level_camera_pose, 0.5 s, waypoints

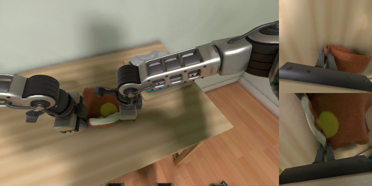R -51 446 248, -13 99 10, -10 -11 99, 8. L -194 444 216, 11 99 12, -9 -11 99, 9. Base. Head 0 52. Camera 1264, 0 79 62, 100 0 0
R487612312487599510490489599008 L451611304511599512491489599009 B500500500 E500500

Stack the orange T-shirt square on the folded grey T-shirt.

R487609312487599508491491599006 L451609305511599510492491599005
